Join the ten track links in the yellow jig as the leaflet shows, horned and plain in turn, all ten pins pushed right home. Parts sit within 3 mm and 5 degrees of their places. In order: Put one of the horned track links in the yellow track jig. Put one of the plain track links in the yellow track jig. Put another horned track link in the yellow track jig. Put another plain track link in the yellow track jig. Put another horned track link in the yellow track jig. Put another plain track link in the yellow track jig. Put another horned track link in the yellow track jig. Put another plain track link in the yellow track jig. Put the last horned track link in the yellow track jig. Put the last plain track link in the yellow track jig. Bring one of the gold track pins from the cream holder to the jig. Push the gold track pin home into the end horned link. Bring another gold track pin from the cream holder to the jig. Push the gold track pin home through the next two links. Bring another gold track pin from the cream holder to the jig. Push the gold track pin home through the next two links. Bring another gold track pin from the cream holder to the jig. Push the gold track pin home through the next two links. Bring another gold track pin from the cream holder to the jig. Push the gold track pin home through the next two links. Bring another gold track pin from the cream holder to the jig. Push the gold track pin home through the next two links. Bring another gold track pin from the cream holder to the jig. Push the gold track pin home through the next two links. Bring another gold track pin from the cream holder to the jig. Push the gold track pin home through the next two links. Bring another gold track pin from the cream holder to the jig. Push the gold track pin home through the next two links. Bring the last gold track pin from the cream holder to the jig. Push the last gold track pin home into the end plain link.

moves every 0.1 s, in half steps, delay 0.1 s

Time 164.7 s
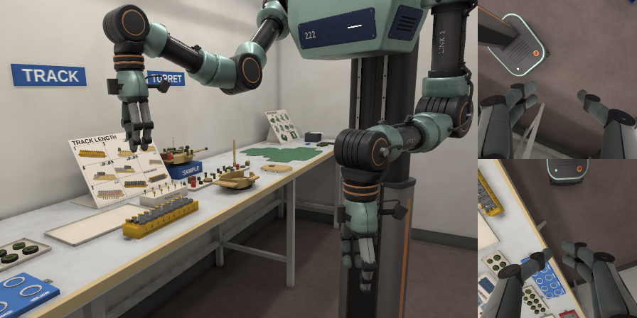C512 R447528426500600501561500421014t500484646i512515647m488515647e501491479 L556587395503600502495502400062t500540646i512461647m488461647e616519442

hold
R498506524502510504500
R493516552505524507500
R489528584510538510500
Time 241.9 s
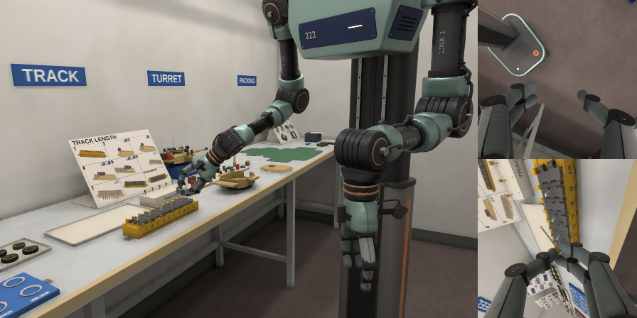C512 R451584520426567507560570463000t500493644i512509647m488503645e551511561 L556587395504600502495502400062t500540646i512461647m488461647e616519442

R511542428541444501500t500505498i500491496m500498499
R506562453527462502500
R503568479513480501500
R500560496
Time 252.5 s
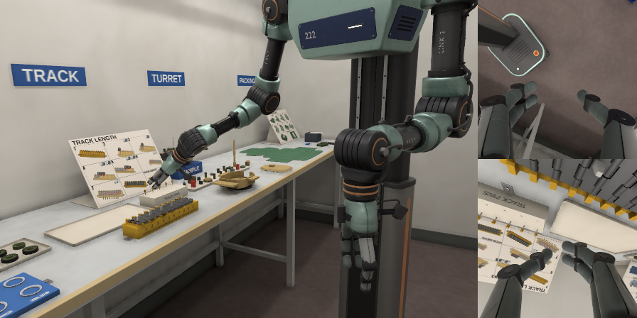C512 R421581550435565538463516409014t500484645i512515647m488514646e520509565 L556587395504600502495502400062t500540646i512461647m488461647e616519442

R476494546457564531500
R475496548459564532500
R475496548458566533500
R476498546459564534500
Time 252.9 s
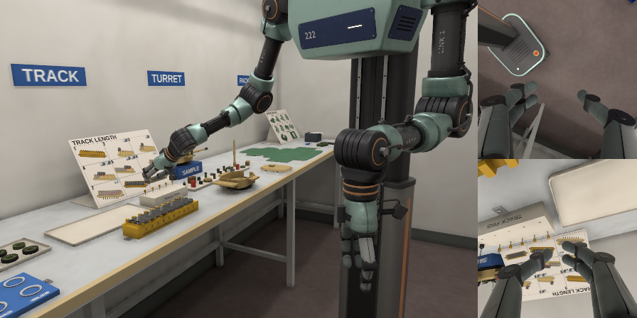C512 R415581562441565548423473442014t500484645i512515647m488514646e514508565 L556587395504600502495502400062t500540646i512461647m488461647e616519442

R475502548463562536500
R472518549467556534500
R471536546474546529500
R475552536485528519500
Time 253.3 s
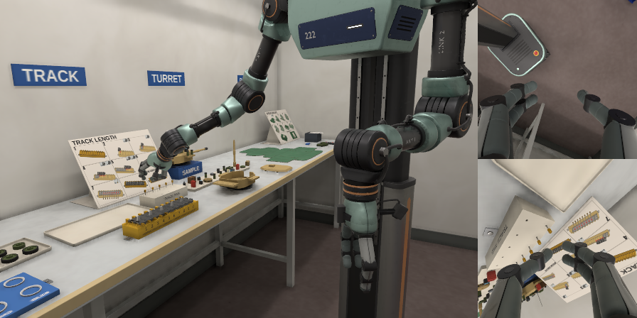C512 R409585572447564556418445485014t500484645i512515647m488514646e505507559 L556587395504600502495502400062t500540646i512461647m488461647e616519442

R483556522
R491546511
R500532504
R502516501
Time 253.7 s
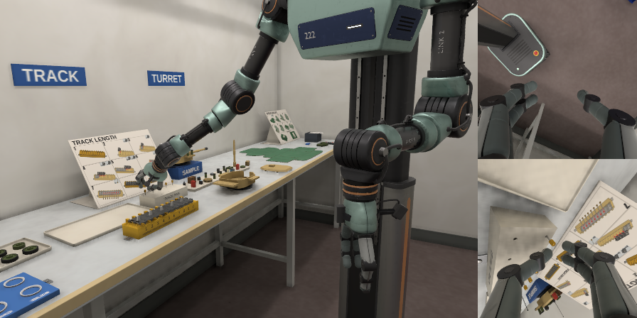C512 R406594575447563557419442490014t500484645i512515647m488514646e498507549 L555587395504600502495502400062t500540646i512461647m488461647e616519442

hold
hold
hold
hold
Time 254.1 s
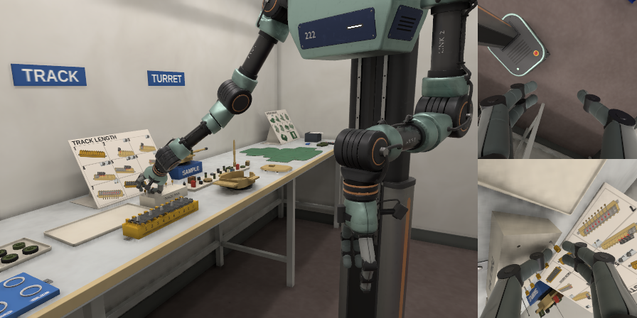C512 R406596575447563557419442489014t500484645i512515647m488514646e497507547 L556587395504600502495502400062t500540646i512461647m488461647e616519442

hold
hold
R503496499
hold
R503496499
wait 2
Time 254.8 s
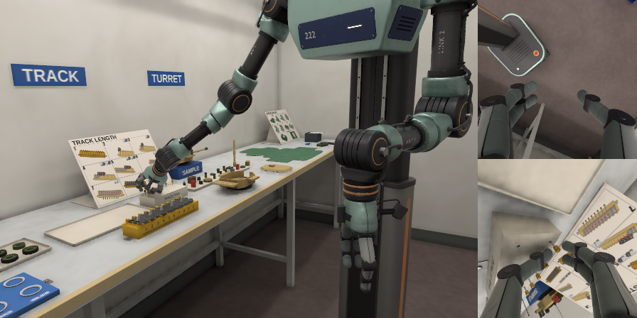C512 R406596575447563557419442489013t500484645i512515647m488514646e497507547 L556587395504600502495502400062t500540646i512461647m488461647e616519442

R504498500t500503500i500496500m500497500
R504500500t500504500i500495500m500496500
Rt500504500i500495500
Rt500504500i500495500m500496500
Rt500504500i500495500m500496500
R503492499t500504500i500494499m500496500
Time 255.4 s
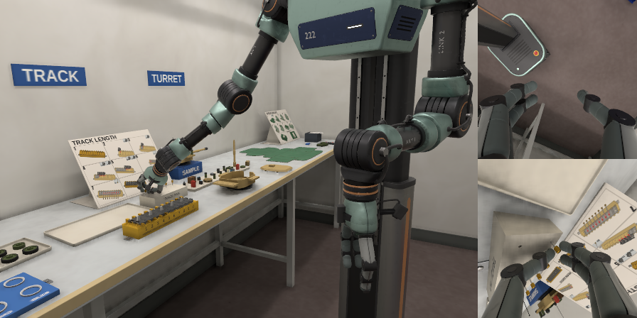C512 R406596575447563557419442489004t500489645i512510647m488510646e497507547 L556587395504600502495502400062t500540646i512461647m488461647e616519442

R503472499t500502500i500499499m500496500
R502446501t500501500i500498499m500498500
R503420502t500504498i500496498m500499499
R505404499501498498500t500507497i500493498m500497498
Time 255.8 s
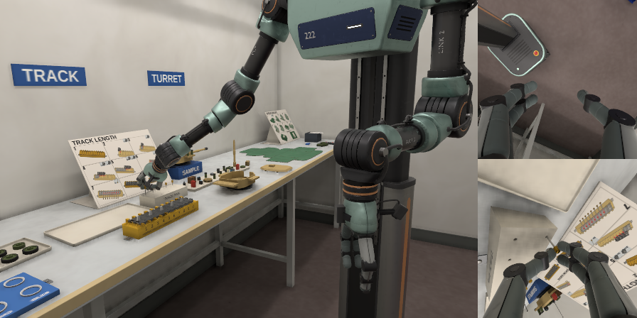C512 R406587575447563557419442489000t500490646i512509647m488506646e502507557 L555587395504600502495502400062t500540646i512461647m488461647e616519442

R520414481510480487500t500509496i500492497m500496498
R533438463521460475500i500492497
R544470451530446469500i500491497
R548492445534438464500
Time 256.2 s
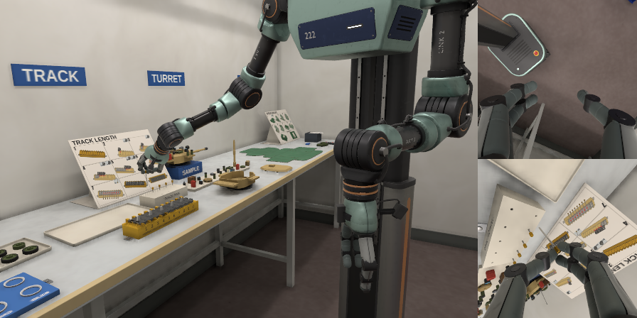C512 R411574569444565551418457463000t500492645i512508647m488503645e510503570 L556587395504600502495502400062t500540646i512461647m488461647e616519442

R550508441536436465500
R549510443537434468500i500491496m500498499
R550510446538434471500
R551508444541432473500
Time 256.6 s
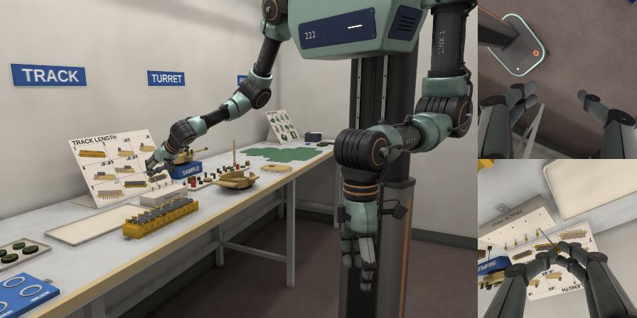C512 R421576556438567540439491421000t500492645i512508647m488503644e519505572 L556587395504600502495502400062t500540646i512461647m488461647e616519442

R552510442543432474500
R552510442543432477500
R548508445542434478500
R549508443543432481500t500505498i500492497m500499500
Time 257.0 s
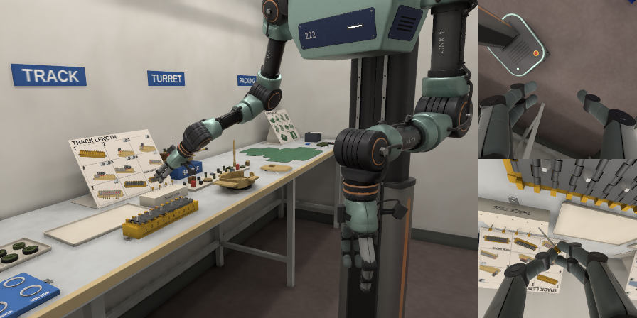C512 R431578544433568529484526405000t500492645i512508647m488503644e529507571 L556587395504600502495502400062t500540646i512461647m488461647e616519442

R549510443544432484500t500506498i500491497
R551510444546432485500t500505498i500492497
R550510446545432489500t500506497i500491496
R550510446547432490500t500507497
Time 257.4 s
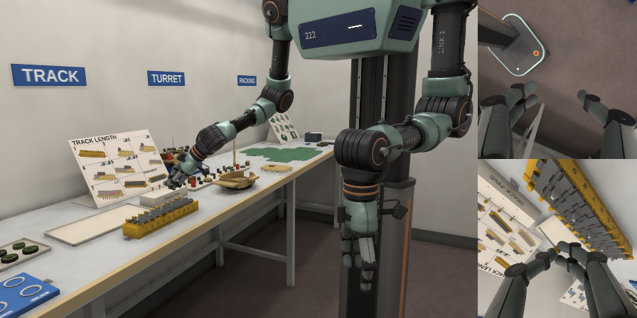C512 R440580533429568519528551418000t500492645i512508647m488503645e540510568 L556587395504600502495502400062t500540646i512461647m488461647e616519442

R548510445547434495500m500498499
R548510445549432496500
R548520445549432498500
R546534448548436500500
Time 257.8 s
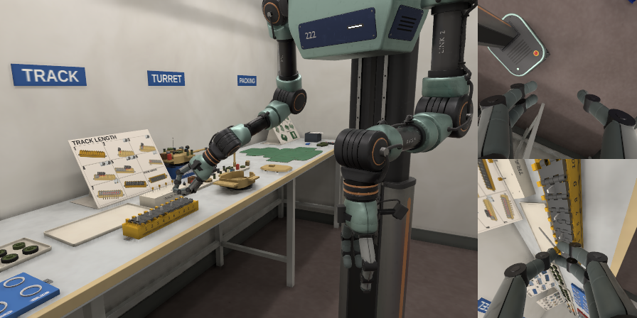C512 R449583521426567507560570462000t500492645i512508647m488502644e551511562 L556587395504600502495502400062t500540646i512461647m488461647e616519442

R531552462534454501500
R516564479520472502500
R507564492509486501500t500506498i500492497m500499500
R501550498t500507497i500491497
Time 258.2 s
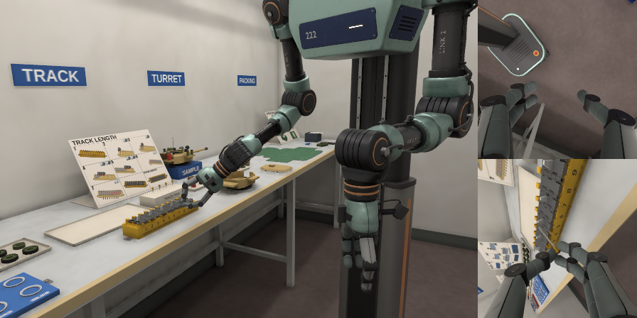C512 R455596514425566499566575498000t500492645i512508647m488502644e553514554 L556587395504600502495502400062t500540646i512461647m488461647e616519442

R499528502t500504498i500493497m500501500
Rt500503499i500494498m500502501
hold
hold
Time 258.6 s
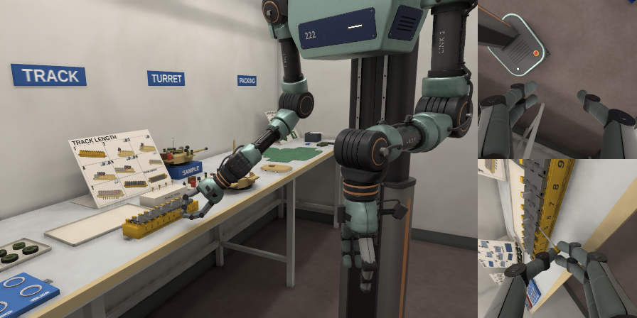C512 R455600514425566499566575498000t500491645i512508647m488504645e551514553 L556587395504600502495502400062t500540646i512461647m488461647e616519442

hold
hold
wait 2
R501500503
hold
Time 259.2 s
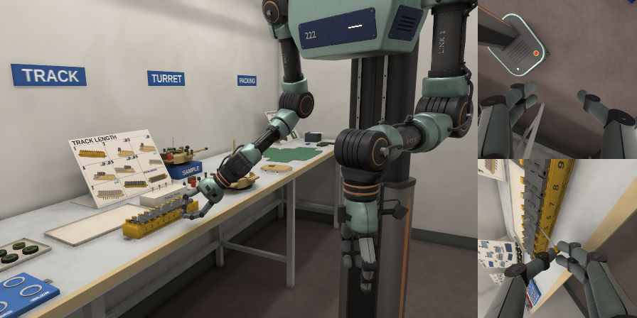C512 R455600515425566499566575498000t500491646i512508647m488504646e551514553 L556587395504600502495502400062t500540646i512461647m488461647e616519442

hold
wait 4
R500502500502500504500
R499504502505498507500
R498504503505498507500
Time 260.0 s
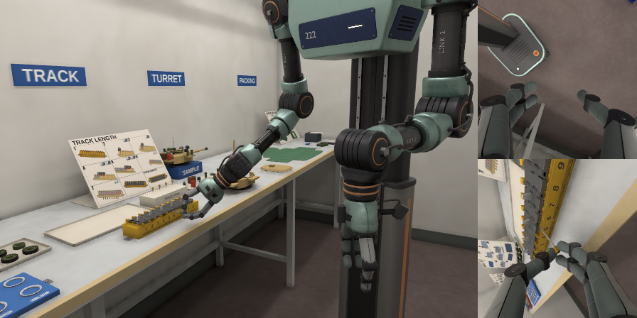C512 R455601515424565499565576499000t500491646i512508647m488504646e551515552 L556587395504600502495502400062t500540646i512461647m488461647e616519442

R495502504
R494500503
R495498504
R497498505
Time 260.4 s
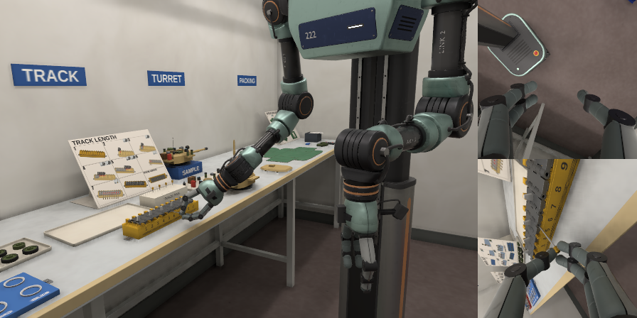C512 R453601515422563500563578501000t500491646i512508647m488504646e550515552 L556587395504600502495502400062t500540646i512461647m488461647e616519442

R497498505
hold
hold
hold
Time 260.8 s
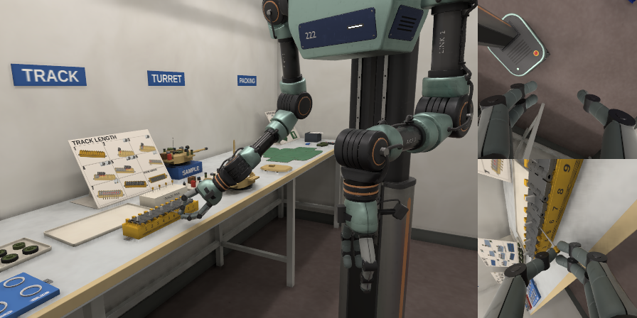C512 R453601516422563500563578501000t500491646i512508647m488504646e549515552 L556587395504600502495502400062t500540646i512461647m488461647e616519442

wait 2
R494498503
R486500508
R482500511
R484498512
R489496507
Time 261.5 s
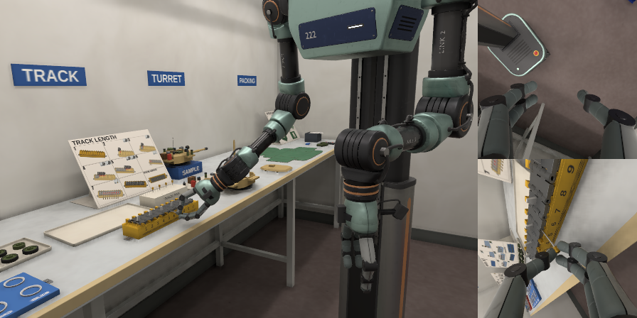C512 R450601517422563500563578501000t500491646i512508647m488504646e547515553 L556587395504600502495502400062t500540646i512461647m488461647e616519442

R495498504
hold
hold
hold
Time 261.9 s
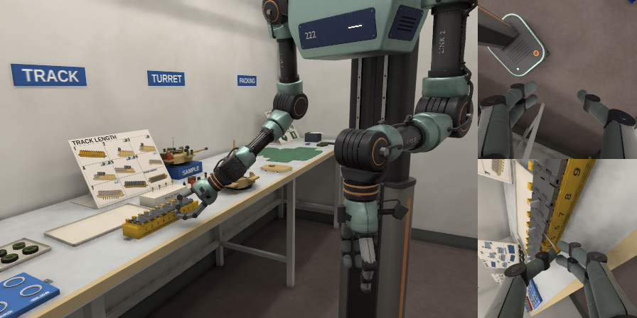C512 R449601518422563500563578501000t500491646i512508647m488504646e546515553 L556587395504600502495502400062t500540646i512461647m488461647e616519442

Rt500503499i500496499
Rt500501500i500499500
Rt500499500i500501500m500501500
Rt500498500i500502500m500503500
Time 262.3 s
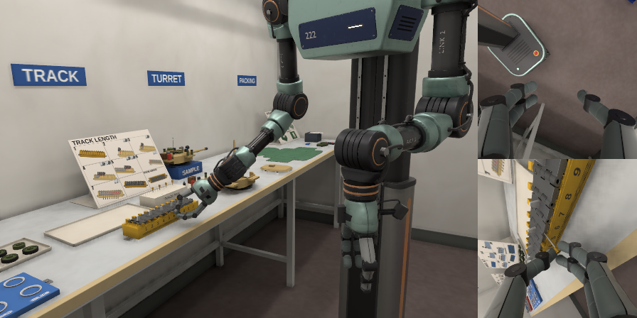C512 R449601518422563500563578501000t500491646i512509648m488504646e546515553 L556587395504600502495502400062t500540646i512461647m488461647e616519442

Rt500496500i500503499m500504500
Rt500495500i500504499m500505500
Rt500494500i500506499m500507501
Rt500496500i500504500m500507501
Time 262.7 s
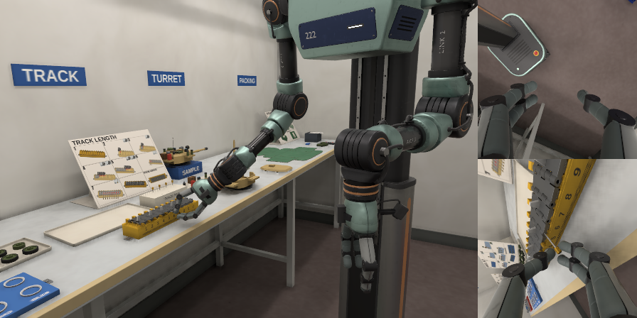C512 R449601518422563500563578501008t500486646i512513647m488509646e546515553 L556587395504600502495502400062t500540646i512461647m488461647e616519442

hold
hold
R503498499
R510500494506496501500m500501500
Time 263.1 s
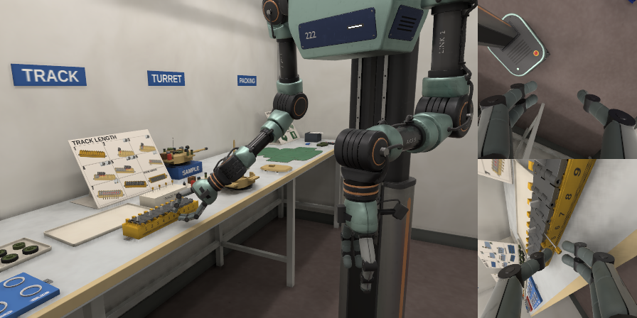C512 R449601518422563500563578501014t500484646i512515647m488514646e546515553 L556587395504600502495502400062t500540646i512461647m488461647e616519442

R519500488515488502500
R521496480532474500500
R516490477547462499500
R509490480556456500500
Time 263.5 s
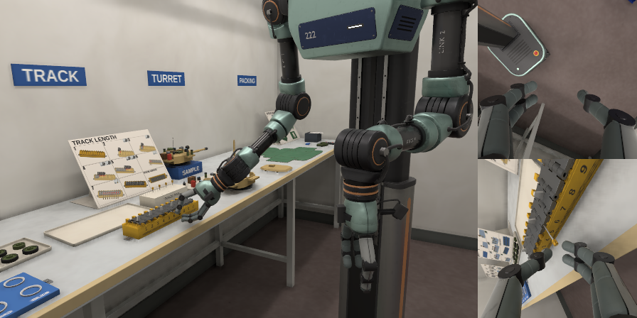C512 R452601514422563500560575527014t500484646i512515647m488515646e549515551 L556587395504600502495502400062t500540646i512461647m488461647e616519442

R504496489553458500500
R500498496532474500500
R501498498513488501500
R500498500502498501500
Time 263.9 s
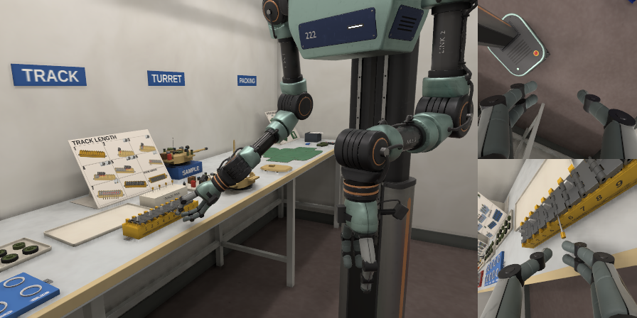C512 R452600513422563500552564557014t500484646i512515647m488515646e549516550 L556587395504600502495502400062t500540646i512461647m488461647e616519442

R502498501
hold
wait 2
R496498502
R493498505
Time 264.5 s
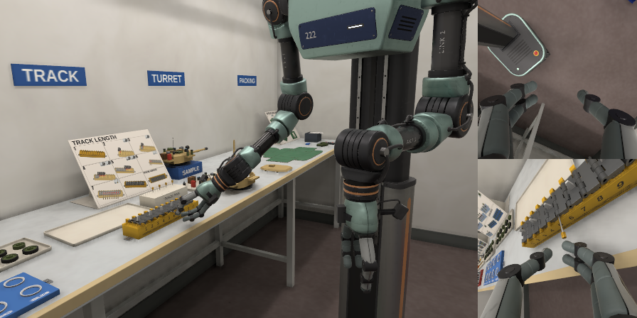C512 R452600513422563500552564556014t500484646i512515647m488515646e549516550 L556587395504600502495502400062t500540646i512461647m488461647e616519442

R490498506
R489498507
R484496512
R480496514
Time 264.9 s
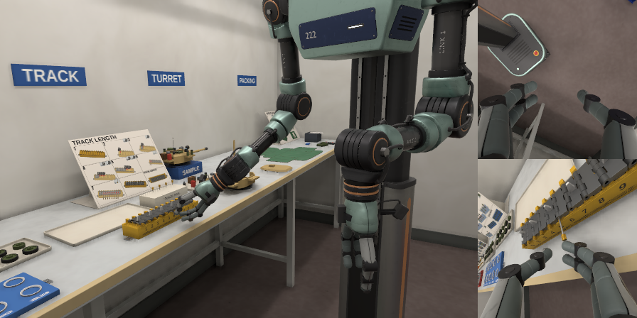C512 R450600514422563500552564556014t500484646i512515647m488515646e548516551 L556587395503600502495502400062t500540646i512461647m488461647e616519442

R479498516
R479496516
R475496516
R476498514
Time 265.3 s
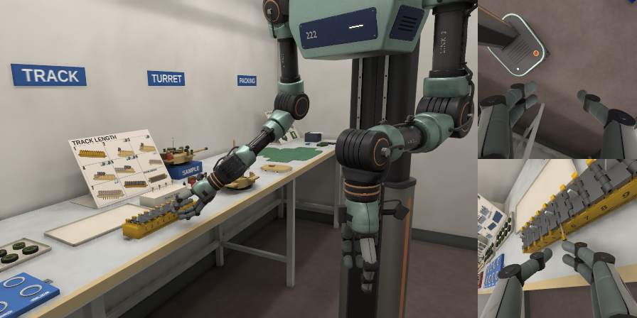C512 R447599516422563500552564556014t500484646i512515647m488515646e545515553 L556587395503600502495502400062t500540646i512461647m488461647e616519442

R476500514
R478498515
R479498513
R482498511
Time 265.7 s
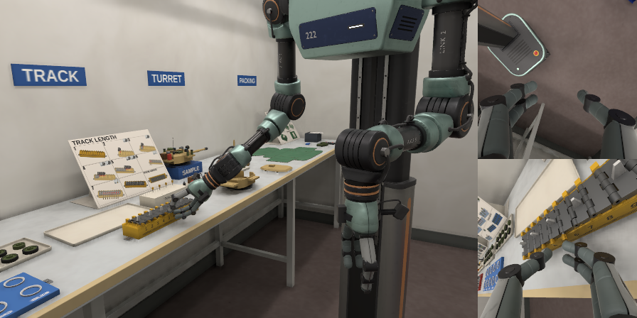C512 R444600518422563500552564556014t500484646i512515647m488515647e543515554 L556587395504600502495502400062t500540646i512461647m488461647e616519442

R483496509
R483498509
hold
hold
